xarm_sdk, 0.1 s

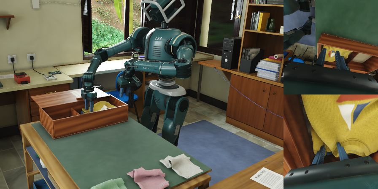R 529 -102 84, 1 0 -100, -18 98 0, 38. L 398 107 221, 0 -35 -94, 100 0 0, 29. Base. Camera 1238 1459 764, -55 -77 -32, -82 57 3
right.set_servo_cartesian([528.7, -101.6, 84.0, -179.8, 0.7, -169.9])
right.set_gripper_position(297)
left.set_servo_cartesian([397.6, 106.6, 221.0, -180.0, 20.3, 90.2])
left.set_gripper_position(228)
base.move(0.0, 0.0, 0.0)

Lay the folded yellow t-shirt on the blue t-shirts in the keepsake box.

right.set_servo_cartesian([528.6, -102.6, 84.0, -179.8, 0.7, -169.9])
right.set_gripper_position(220)
